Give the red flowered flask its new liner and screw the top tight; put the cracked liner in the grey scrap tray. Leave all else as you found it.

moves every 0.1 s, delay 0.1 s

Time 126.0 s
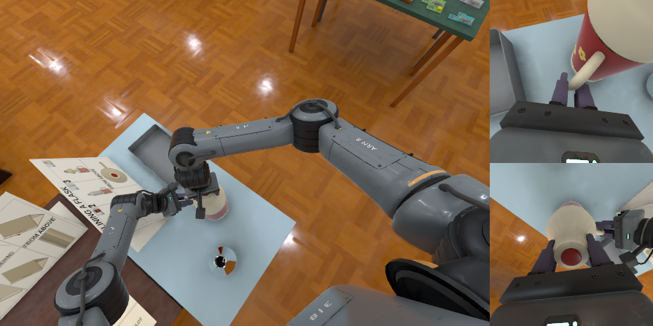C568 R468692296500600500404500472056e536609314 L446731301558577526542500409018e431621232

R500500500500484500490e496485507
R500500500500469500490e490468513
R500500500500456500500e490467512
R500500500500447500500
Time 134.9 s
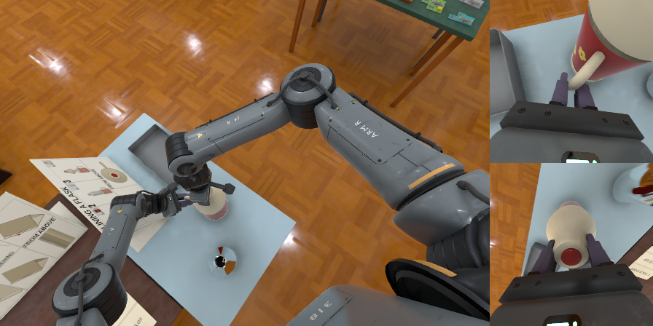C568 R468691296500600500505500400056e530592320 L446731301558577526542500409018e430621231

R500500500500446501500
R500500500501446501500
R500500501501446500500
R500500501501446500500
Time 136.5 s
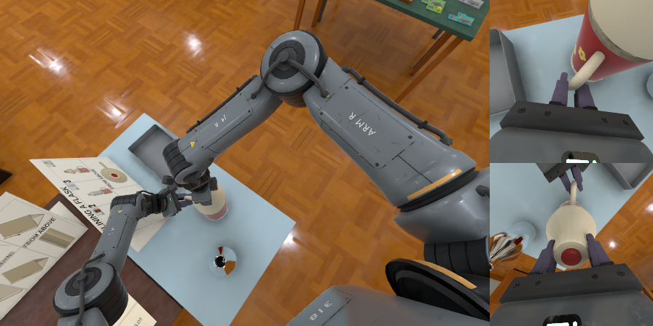C568 R468690296500600500478500597056e521574318 L446731301558577527542500409018e430621231

R499496500500445501500e501495501
R499495500499445501500e501494501
R499496500499448501500e505500503
R499497500499458501500e505500503
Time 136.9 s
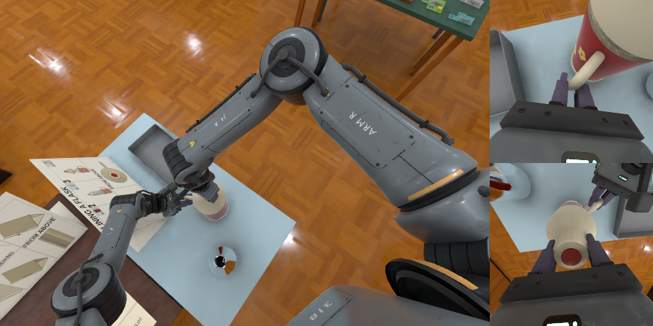C568 R468690296500600500413500549056e520573318 L446730301558577526541500409018e430621231

R499497500499471501500
R499496500500480501500
R499496499500484501500
R500497500499488501500
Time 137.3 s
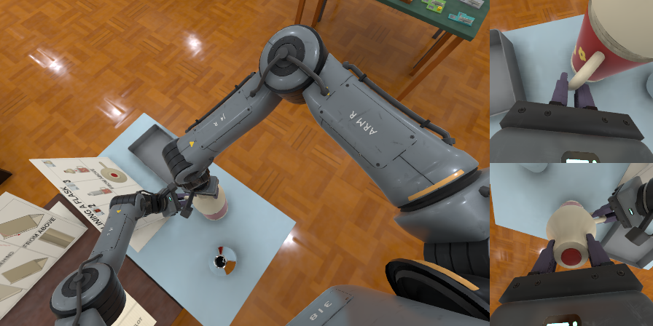C568 R467689296500600500400499509056e520572318 L446731301558577527542500409018e429621231

R501499500500491500500
R501499500500495499500
R500500500500498500500
hold
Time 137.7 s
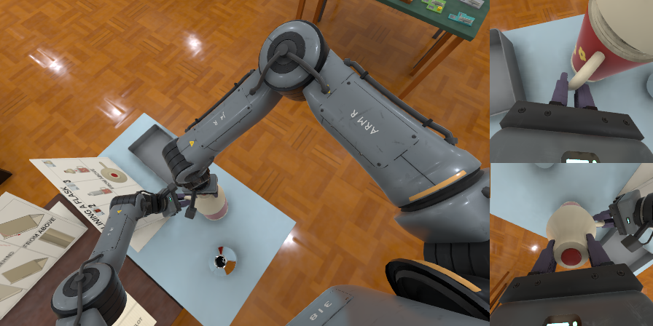C568 R468688296500600500400500497056e520570318 L446731301558577527542500409018e430621231

hold
R501491500
R501480500
R500467501
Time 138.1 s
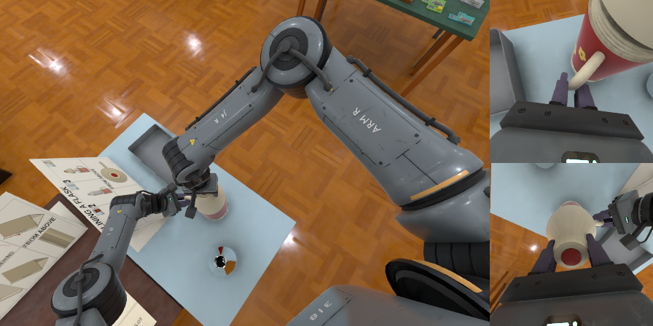C568 R468685296499600500400499497056e520569318 L446731301558577527542500409018e430621231

R501459501 L500500501500500500521
R506461501500500499500
R513469502
R527483506
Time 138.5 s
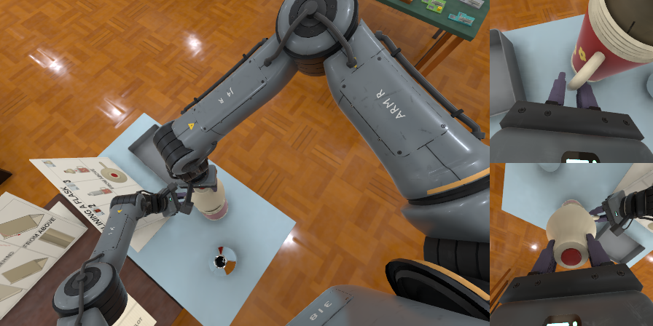C568 R470669297499600500400499497056e524558320 L446731301558577526542500409032e430621231

R541495509
R549501510
R551503511 L499498499
R551504511 L492490496
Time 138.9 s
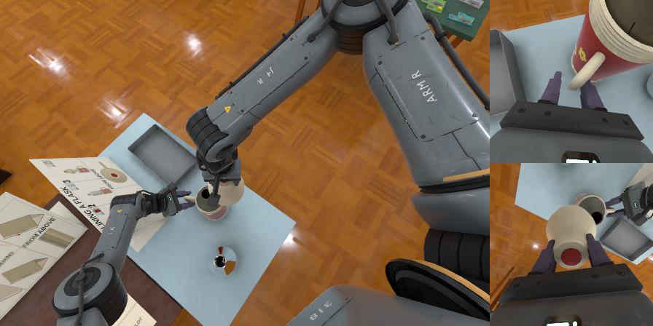C568 R491667301499600500400499497056e544553328 L446730301558577527542500409039e429621231

R550503511e549503511 L485480493e457482483
R548503510e555510509 L483471490500497500500e447476474
R546503510e557517506 L488465488500494499500
R538503507e546514502 L503464489500489499500
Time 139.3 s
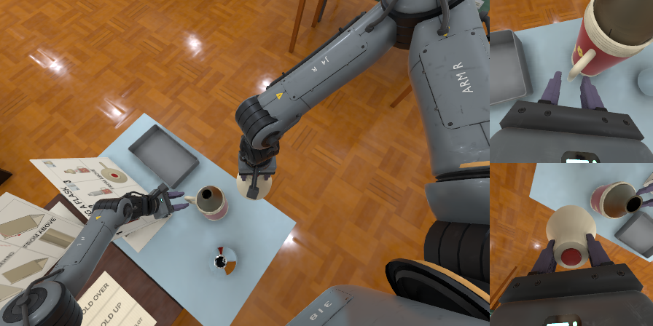C568 R510669305499600500400499497056e561555331 L440721298557577529545500411039e414615224

R526502505e531510499 L519465492501483499500
R517501504e522505499 L528463492501479499500
Re511503499 L532457491501475498500e483502452
L535452492502472498532e489504457
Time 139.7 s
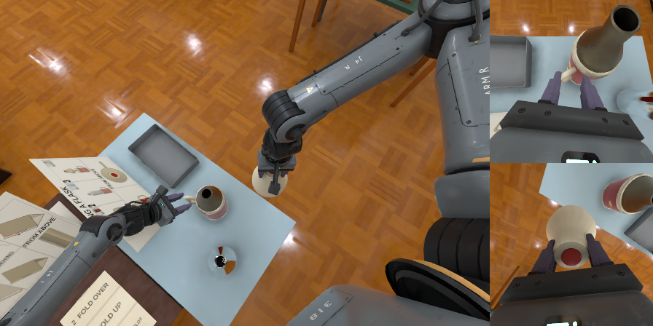C568 R520669307499600500400499497056e577560331 L448704294547577544568501426039e398611205

R500500500 L536452489502471498500
L533456490502474498500
L526468493501480499500
L517481496501488499500
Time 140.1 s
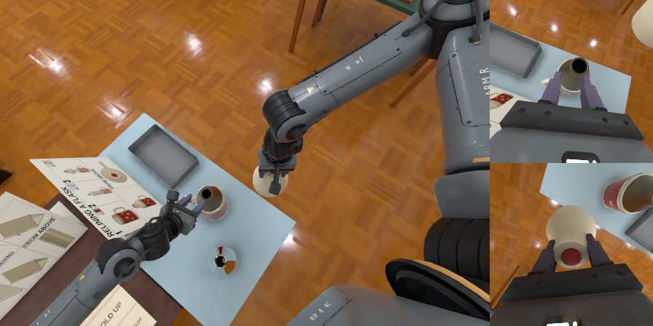C568 R520669307500600500400500497056e578560331 L462685289527575561591500459046e395612190

L508491499501495500500
L503498499500499500500
hold
R500500500
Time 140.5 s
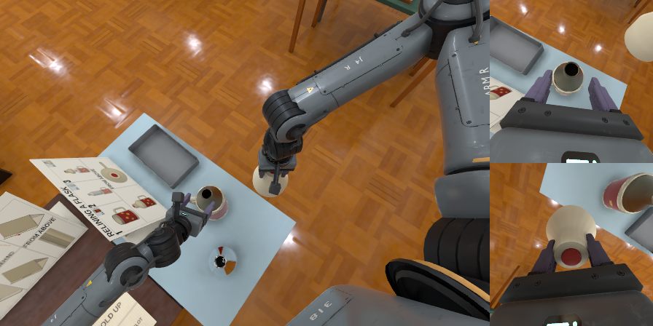C568 R520669307500600500400500497056e578560331 L465681288522574563594500467071e396614190

hold
hold
L502509507500500500486
L505518515
L507521518
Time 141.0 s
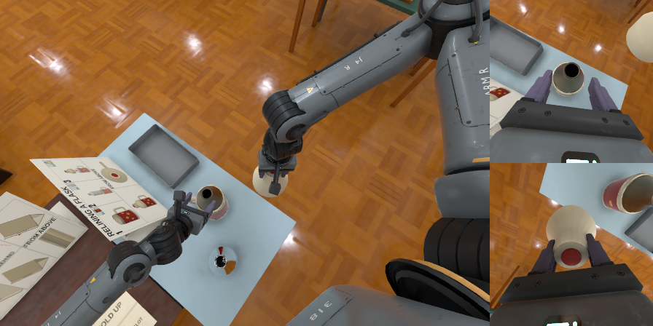C568 R520669307500600500400500497056e578560331 L466684291522574563594500467071e397615191

L506521518
L505519516
L505516513
L503509508
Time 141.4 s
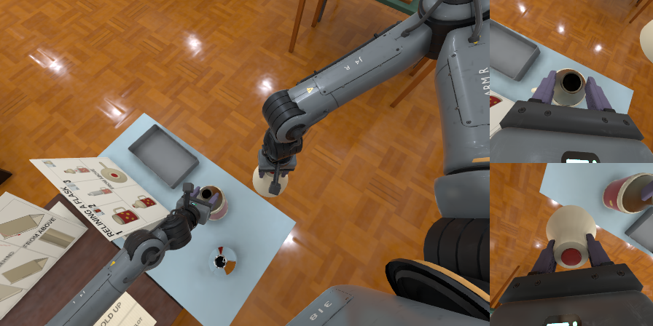C568 R520669307500600500400500497056e578560331 L469693298523574563594500466057e402620198

L501503502
hold
L500500499500500500460
L500500500500500500460
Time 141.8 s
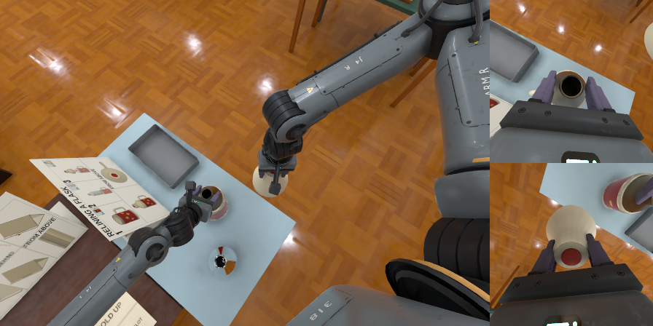C568 R520669307500600500400500497056e578560331 L469694299523574563594500467057e404621199

L500500500500500500460
L499500500500500500460
L500500500500500500490
L499501500500500501490
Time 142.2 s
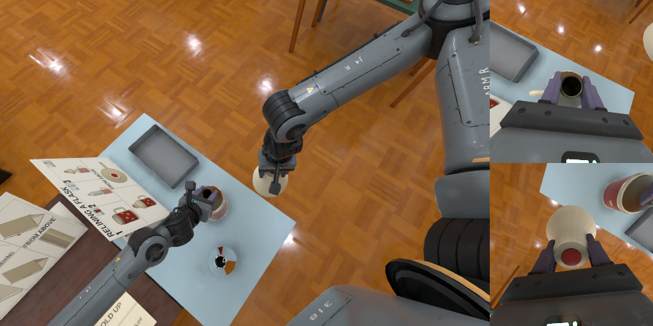C568 R520669307500600500400500497056e578560331 L469694299523574563594500466039e404621199

L500501500500500501490
L499501500500500500490
hold
hold
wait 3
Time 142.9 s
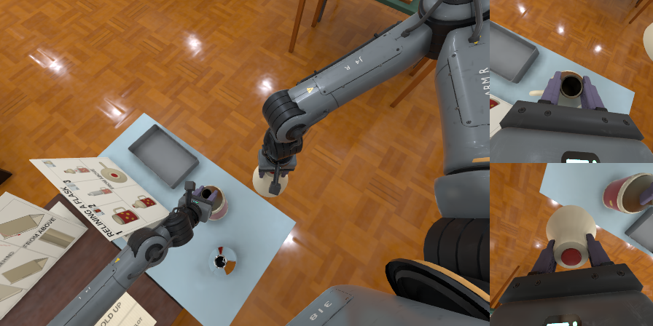C568 R520669307500600500400500497056e578560331 L469694299523574564594500466039e404621199

L500492500
L500480500
L500464501
L500453501500500500500
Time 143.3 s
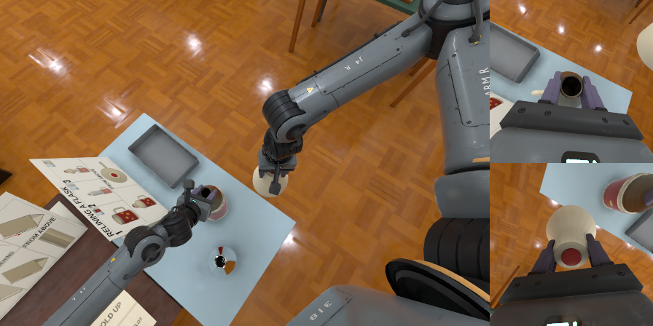C568 R520669307500600500400500497056e578560331 L469688299523574563594500466039e403619199

L500447501
L500445501
L500445501
L499447503501499500500
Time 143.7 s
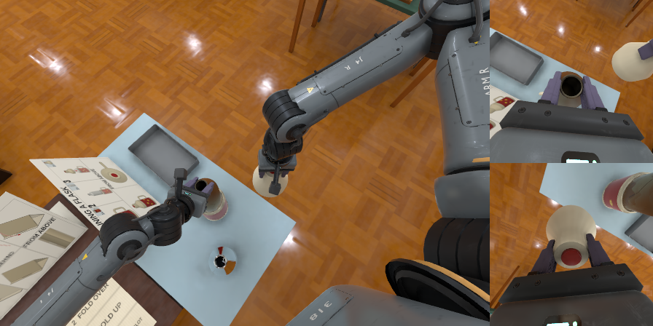C568 R520669307500600500400500497056e578560331 L469665299522574563594500467039e398612201

L492457509500496500500
L483469517500493500500
L471485528501488500500
L462497535501484500500
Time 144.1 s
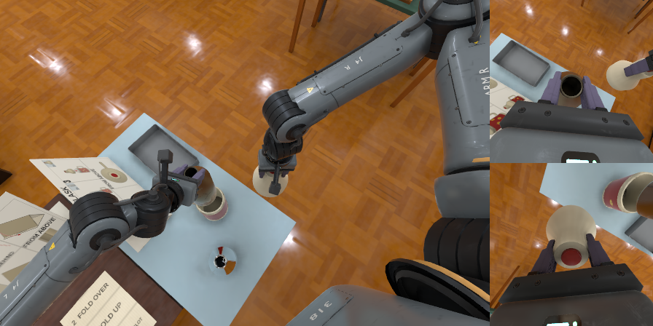C568 R520669307500600500400500497056e578560331 L464649304517574565597500474039e396603208

L460504537501482500500
L459505538501482500500
L459509537500482500500
L459513536500482500500
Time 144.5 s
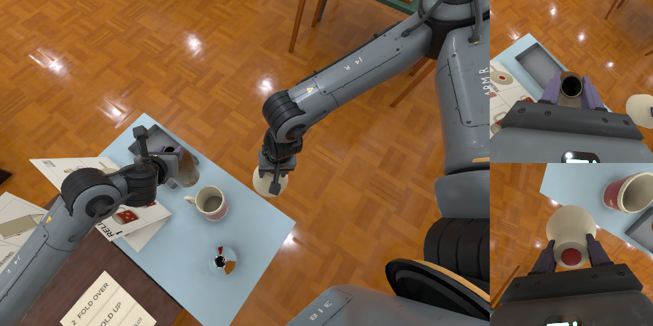C568 R520669307500600500400500497056e578560331 L446651321500574567600500500039e398603213

L461519535501483500500
L463523533501484500500
L464527531500484500500
L466529530500485500500
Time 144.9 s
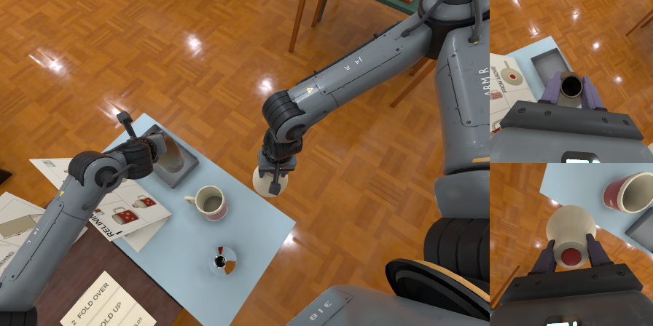C568 R520669307500600500400500497056e578560331 L429661336483574565597500526039e403604221

L467531529500486500500
L469531528500486500500
L475526523500489500500
L482518516500492500500
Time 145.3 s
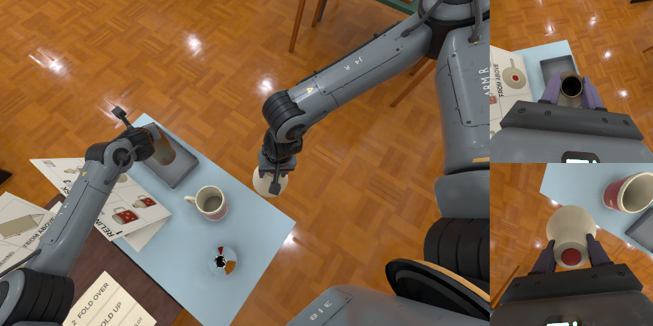C568 R520669307500600500400500497056e578560331 L415674349469574560589500546039e414606231

L490509508
hold
hold
hold
L500509500
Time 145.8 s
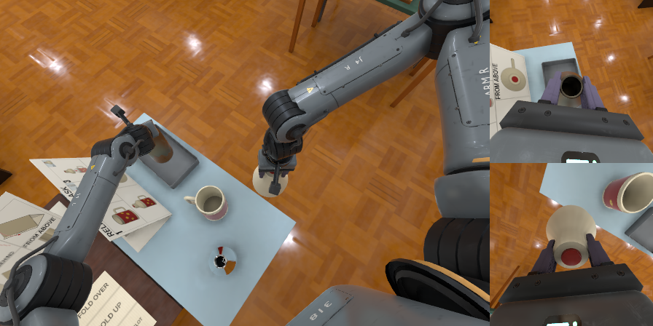C568 R520669307500600500400500497056e578560331 L411678352466574558587500550039e420606237

L500519500
L501527499
L500530500
L500526500500499500500
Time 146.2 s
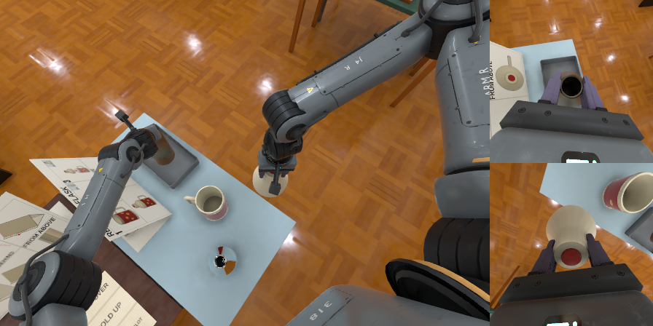C568 R520669307500600500400500497056e578560331 L411685352467574559587500550039e424608238

L501518500
L500512500
L499509500
L500505500
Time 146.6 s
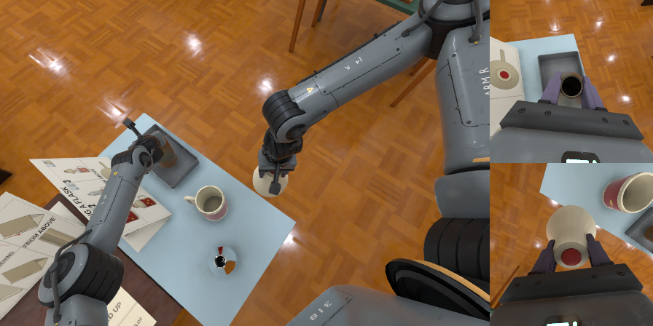C568 R520669307500600500400500497056e578560331 L411695352466574558586500551039e431611241

hold
hold
L500501500500500500515
hold
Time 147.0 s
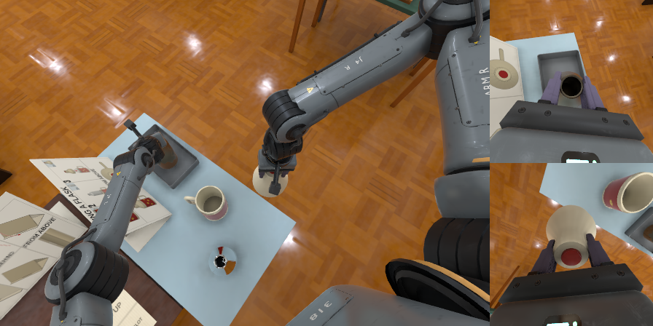C568 R520669307500600500400500497056e578560331 L411696352466574558586500551039e433611241

hold
hold
hold
hold
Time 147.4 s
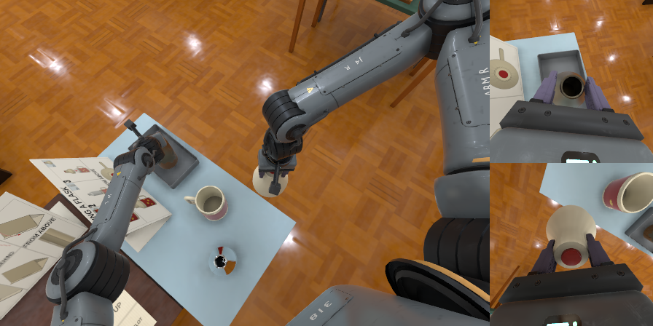C568 R520669307500600500400500497056e578560331 L411696352466574558586500551054e433611241

L501498499500500500516
L504491493
L507483486
L512476477500502500500
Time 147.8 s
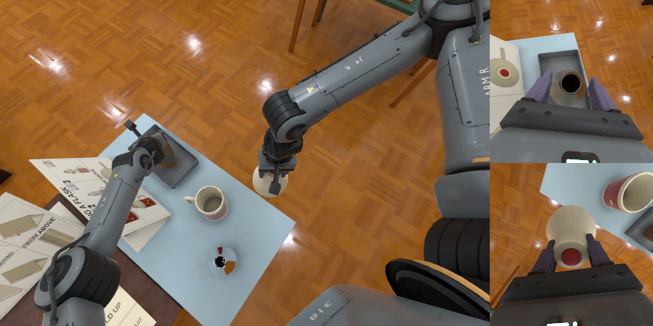C568 R520669307500600500400500497056e578560331 L413693349466574558586500551070e429612239

L518472470500503500500
L522477462500507500500
L527488454499513500500
L530496448499517500500
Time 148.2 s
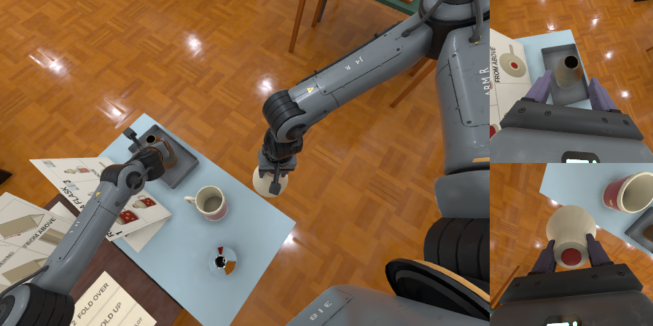C568 R520669307500600500400500497056e578560331 L421683335471574561590500543070e412611225

L532500446499518500500
L533502446498519500500
L533502446498520500500
L532502446499519499500
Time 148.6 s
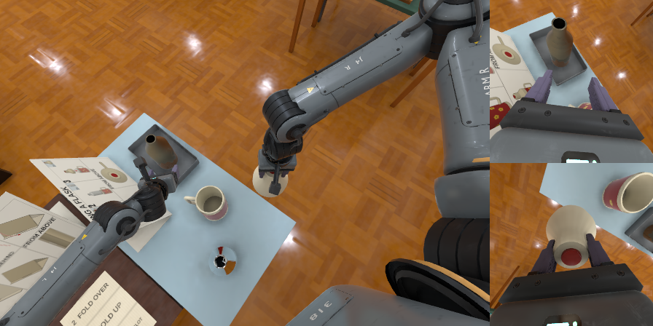C568 R520669307500600500400500497056e578560331 L435682311488575565598501517070e399610207

L533503445499519499500
L533502446499519500500
L533501446499519500500
L532502446499519500500
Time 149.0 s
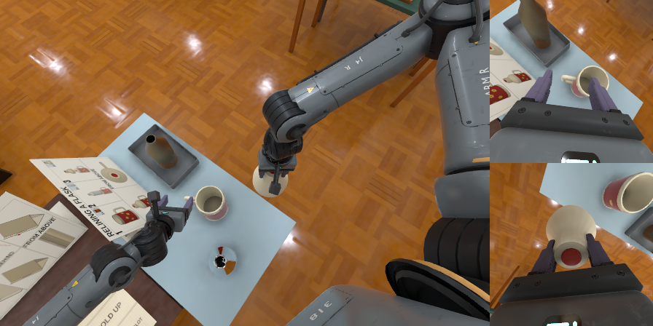C568 R520669307500600500400500497056e578560331 L449683287506576565599501489070e392606190

L532502445499519500500
L532501445499519500500
L532501445499519500500
L531501446499519500500e498492476
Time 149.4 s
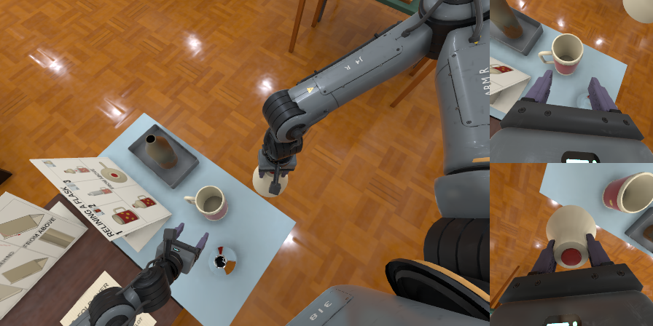C568 R520669307500600500400500497056e578560331 L463683263524577559592501461070e389604176

L530502447498518499500
L524501456499515499500
L518501468499511500500
L511500482499506500500
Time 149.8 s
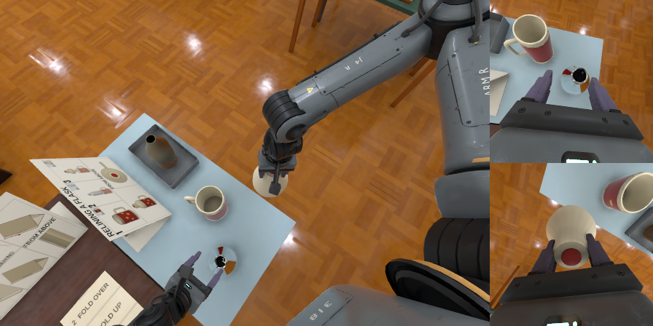C568 R520669307500600500400500497056e578560331 L475684241538577551580500439070e389601166

L504500493500502500500
hold
hold
L501502502500500500486
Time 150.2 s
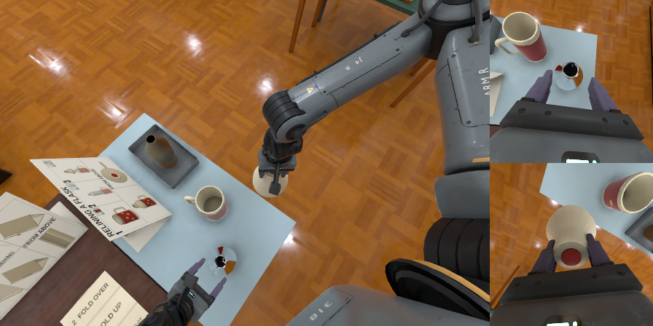C568 R520669307500600500400500497056e578560331 L477684238540578549577500437070e389601163

L504509507
L508517511
L511522514
L511523514
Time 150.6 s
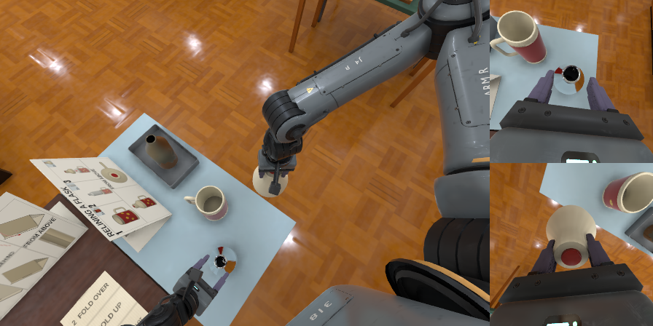C568 R520669307500600500400500497056e578560331 L479689242540578549577500437057e390605167

L510520513
L509516510
L505509506
L501503502
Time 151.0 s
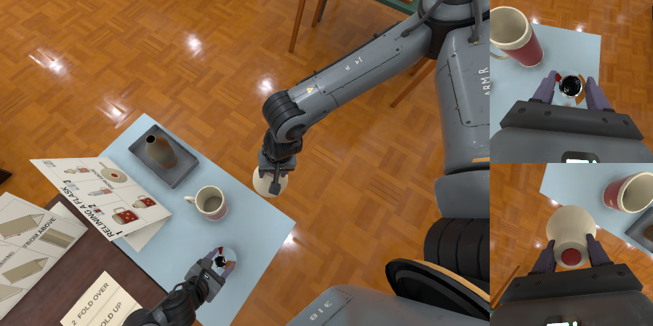C568 R520669307500600500400500497056e578560331 L483697247540578549577500437056e394612175

hold
L500500500500500500460
L500500500500500500460
L500500500500500500460
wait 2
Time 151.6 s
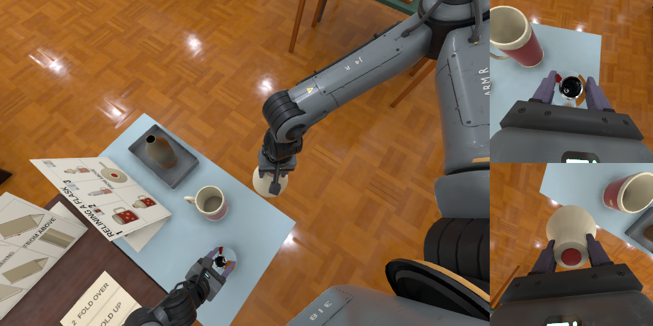C568 R520669307500600500400500497056e578560331 L483697247540578549577500437056e394613175

L500500500500500500460
L500501500499500500490
L500501500499500500490
L500501499500500500490
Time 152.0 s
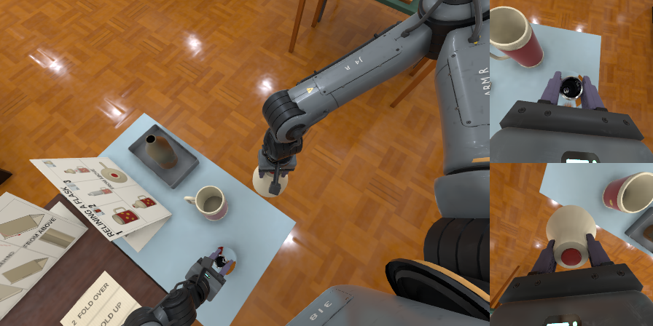C568 R520669307500600500400500497056e578560331 L483697247540578549577500437039e394613175

L500501499
hold
hold
hold
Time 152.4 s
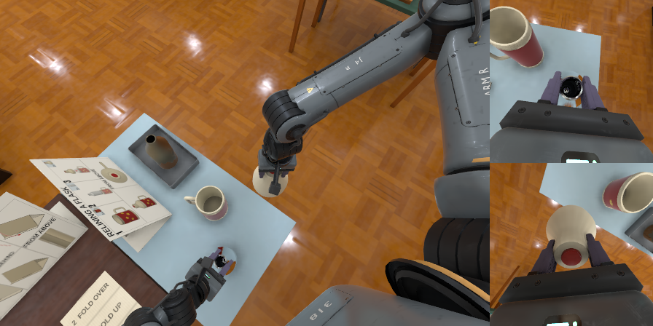C568 R520669307500600500400500497056e578560331 L483697247540577549577500437039e394613175

hold
L500492500e496495504
L500481500e493490503
L500467502e492486499
L499458503e490481499
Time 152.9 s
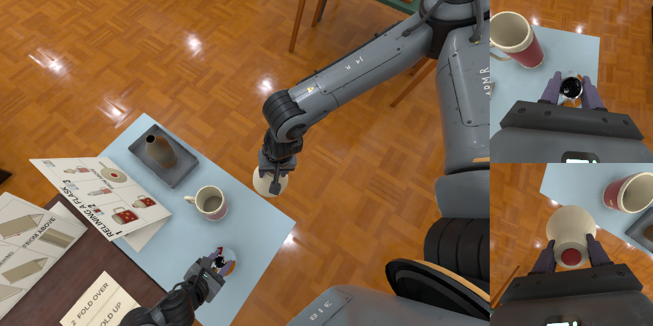C568 R520669307500600500400500497056e578560331 L483691247540578549577500437039e393611176

L498454509
L496454518500498500500
L494457526501497500500
L493461532501496500500
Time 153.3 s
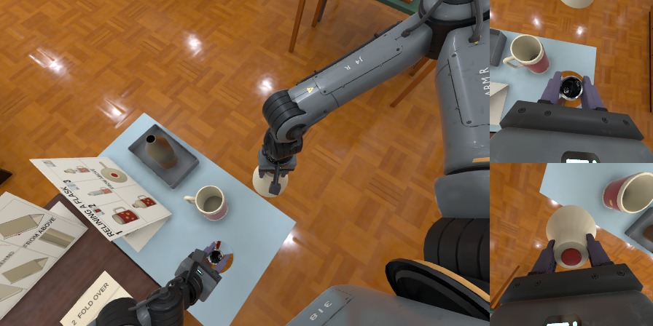C568 R520669307500600500400500497056e578560331 L482672252539578549579500438039e389602179

L492463534501496500500
L492464533501496500500
L493471527500496500500
L496480519
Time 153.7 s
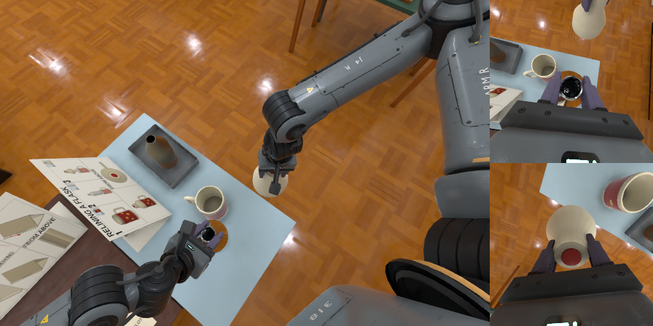C568 R520669307500600500400500497056e578560331 L478656266536578552582500443039e387593192

L498489510501499500500
hold
hold
hold
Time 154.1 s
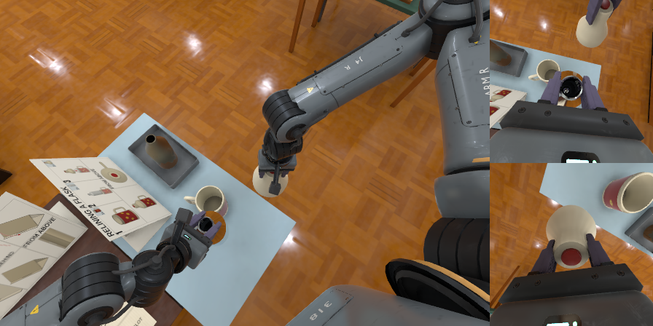C568 R520669307500600500400500497056e578560331 L478653270535577553583500444039e387590197

L497500512500499500500e501496508
L493499525500498500500e503495515
L489498539500496500500e505497520
L487498546500495500500e507496524
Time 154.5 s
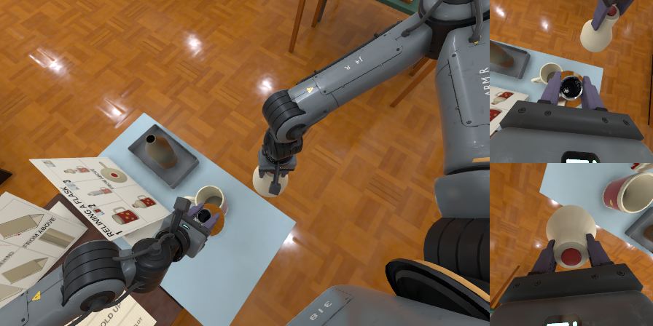C568 R520669307500600500400500497056e578560331 L476653277534578553584500446039e387589200

L487498548501495500500e509496525
L488499543501496500500e509497522
L492504529500497500500
L496510516
